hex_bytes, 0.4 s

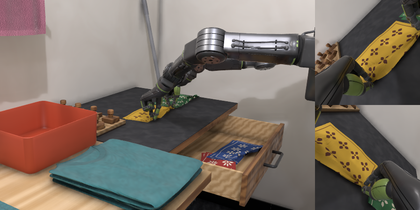R 76 418 1494, 0 100 -1, -94 0 35, 0, tips 16 43 125, 16 57 125, 7 44 65, -10 41 58, -22 41 53. L -8 419 1312, 1 100 0, 79 0 -61, 0, tips 15 -40 125, 16 -54 126, 6 -45 63, -10 -42 56, -22 -41 51. Base. Camera 1201, 1 27 96, 100 -2 0

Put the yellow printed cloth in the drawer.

80380271985E8077F7FFF8008008008008008008018077F47F98187EC7FE8087F480080172079E8027FCFFF8008008008008008008008008007FA7F37FC800800800800800800
